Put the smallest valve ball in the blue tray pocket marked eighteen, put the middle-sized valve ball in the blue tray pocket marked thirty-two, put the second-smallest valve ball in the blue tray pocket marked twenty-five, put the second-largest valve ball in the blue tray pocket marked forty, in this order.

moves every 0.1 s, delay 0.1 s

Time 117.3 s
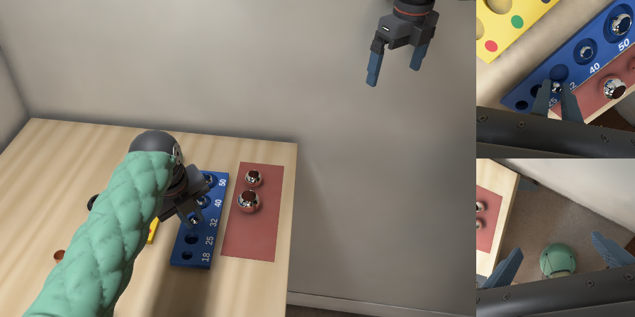C543 R579621443500600500586500551110e702584420 L477677389521597513582475551017e458608253

L496499465498500504500
L498500477498500502500
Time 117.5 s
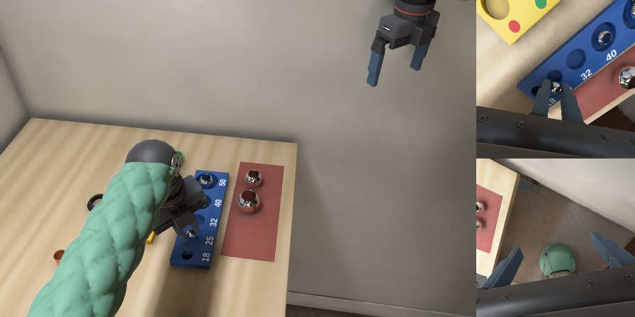C543 R579621443500600500586500551110e702584420 L476677380518598512583479551017e457608246

L500500489
L501499497
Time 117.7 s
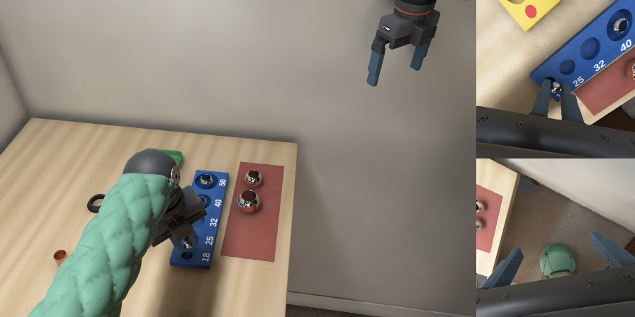C543 R579621443500600500586500551110e702585420 L475677376517598511583480552017e457609244

R502499500
hold
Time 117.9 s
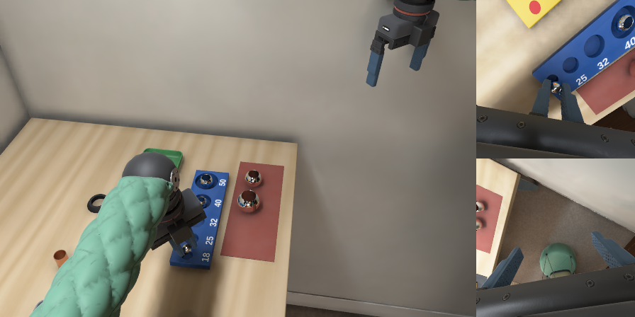C543 R578622444500600500586500551110e702585420 L475677376517598510583480552017e457609244

L501499499
L501502499500501501500
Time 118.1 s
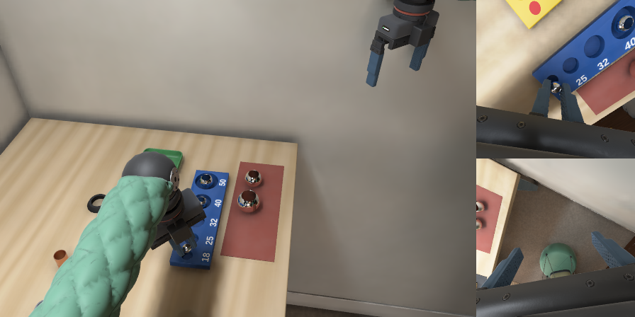C543 R578622444500600500586500551110e702585420 L475677376517598510583480552017e457609244

L501505499
L501506499
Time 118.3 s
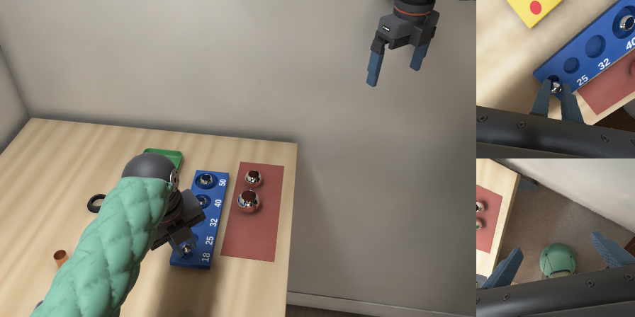C543 R579621443500600500586500551110e702585420 L475678376516598510584481551017e457609244

R501499499 L501505500e501501510
L502503500
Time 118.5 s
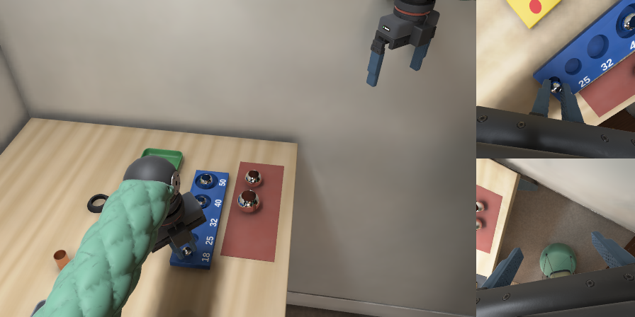C543 R579622444500600500586500551110e702585420 L475681376516598510584481551017e457609244

L502501500500499501508
L501500499
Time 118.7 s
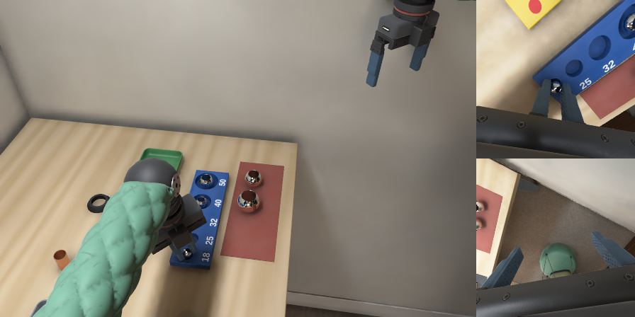C543 R578622443500600500586500551110e702584420 L475681376516598510584481551017e457609244

R502498500 L501498499500500500500
hold
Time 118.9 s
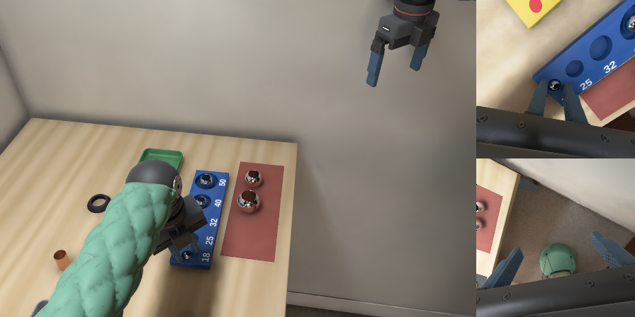C543 R579621443500600500586500551110e702584420 L475681376515598510583482552025e457609244

hold
hold
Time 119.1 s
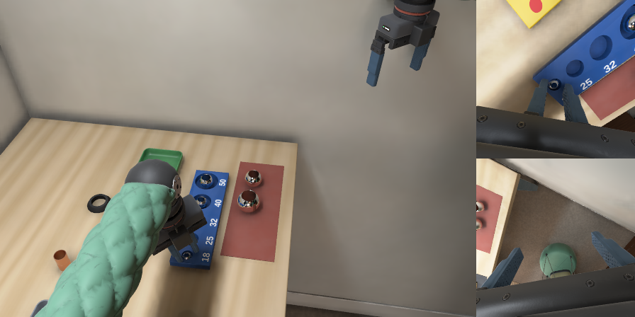C543 R579621444500600500586500551110e702584420 L475681376516598510584481552025e457609244

L500491499
L500485501500500500511
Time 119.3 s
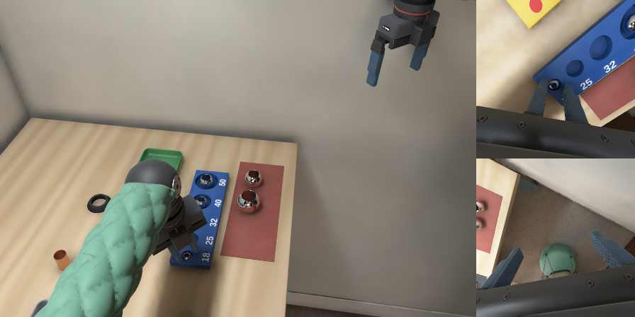C543 R579621444500600500586500551110e702584420 L475680375516598510584481552025e457609244

L502486514500500501500
L505492530499500502500
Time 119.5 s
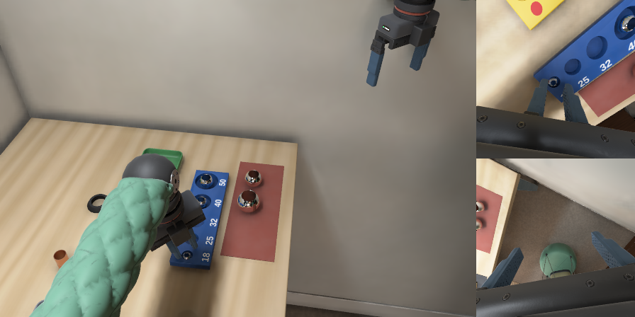C543 R579621443500600500586500551110e703584420 L475677378516598510584481552036e457608246

L507495541e510495552
L507496544499500502500
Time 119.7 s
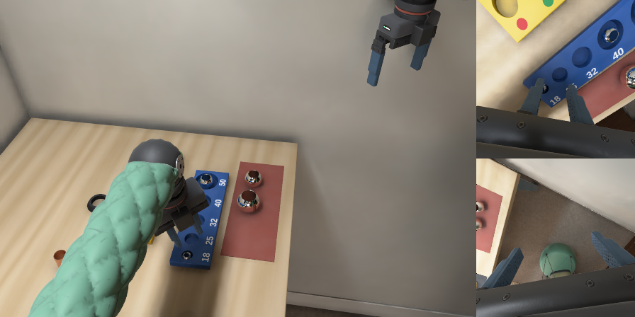C543 R579621444500600500586500551110e702585420 L476677387515599509584483552036e459606256

L507495544499500502500
L508495544499500502500
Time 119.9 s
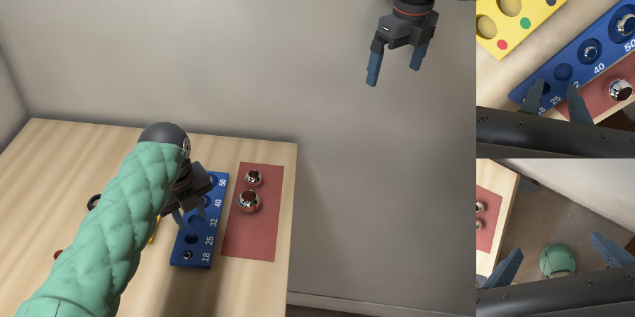C543 R578622444500600500586500551110e702585420 L477676397513599508584485552036e462605266

L508496544499500502500e519502556
L507497545499500502500e522501556
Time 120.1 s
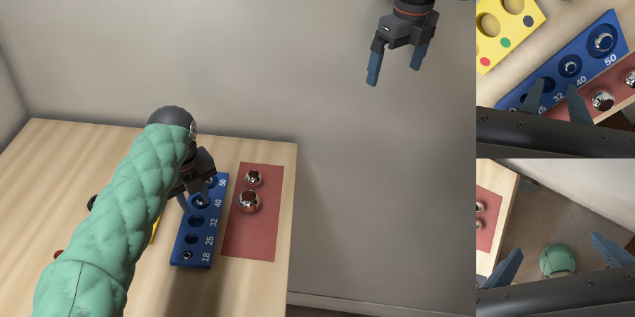C543 R579621444500600500586500551110e702584420 L478676407512599506584486552036e465605276

L507498543500500503500e523503554
R501499499 L507499538500500503500e522507548
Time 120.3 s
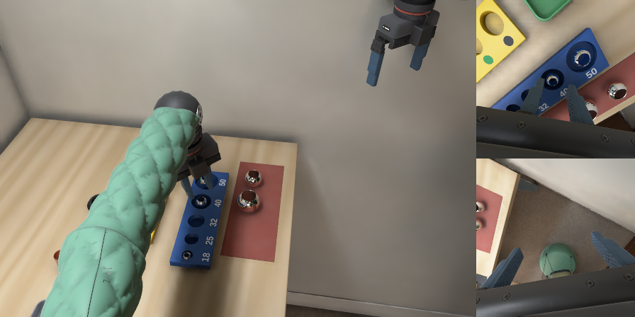C543 R579621444500600500586500551110e702584420 L479675417511599506584488552036e469604287

L505499530e520507541
L504498522500500501500e517507533
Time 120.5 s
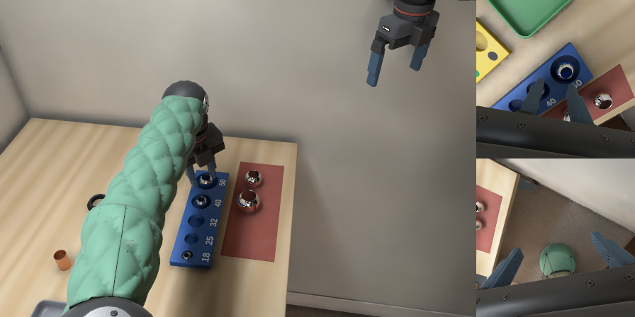C543 R579621444500600500586500551110e702584420 L481676424510599505585489552036e473605294

L502498510
L501498502
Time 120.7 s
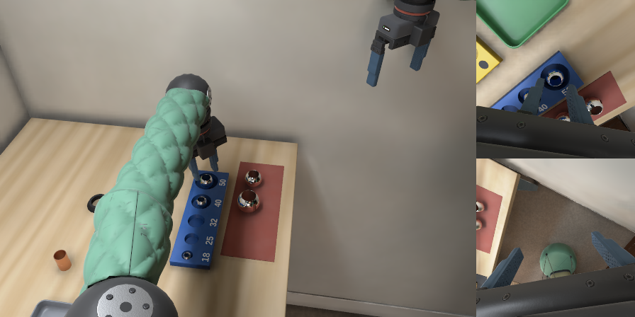C543 R579621444500600500586500551110e702584420 L481676427509599505585490552036e475605297

hold
hold
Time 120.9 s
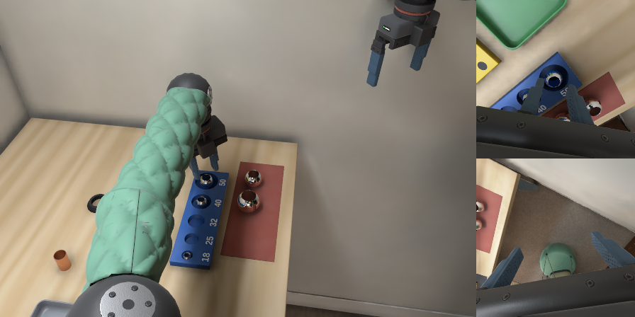C543 R579621443500600500586500551110e703584420 L481676427509599505585490552036e475605297

hold
R501499500 L501499500
hold
